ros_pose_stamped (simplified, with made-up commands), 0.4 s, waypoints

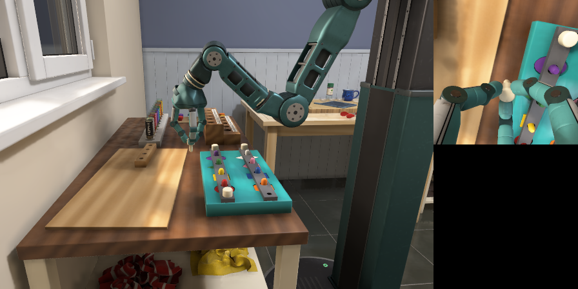R 505 5 908, 0 0 -100, -94 35 0, 13, tips 0 -13 151, 14 8 151, -14 8 151. Base. Camera 517 827 1154, -10 -95 -31, -99 11 1
pose: {position: {x: 0.5046, y: 0.0052, z: 0.9075}, orientation: {x: -0.568, y: 0.823, z: -0.002, w: 0.001}}
gripper: {position: 0.0134}
thumb: {thumb_x: 0.0000, thumb_y: -0.0132, thumb_z: 0.1512}
index: {index_x: 0.0136, index_y: 0.0079, index_z: 0.1510}
middle: {middle_x: -0.0140, middle_y: 0.0081, middle_z: 0.1510}
base: {forward: 0.0000, left: 0.0000, turn_left: 0.000}

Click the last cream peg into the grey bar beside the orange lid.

pose: {position: {x: 0.4432, y: 0.0902, z: 0.9115}, orientation: {x: -0.608, y: 0.794, z: -0.001, w: 0.001}}
gripper: {position: 0.0425}
thumb: {thumb_x: 0.0000, thumb_y: 0.0233, thumb_z: 0.1227}
index: {index_x: -0.0273, index_y: -0.0161, index_z: 0.1082}
middle: {middle_x: 0.0300, middle_y: -0.0169, middle_z: 0.1061}
base: {forward: 0.0001, left: 0.0000, turn_left: 0.000}
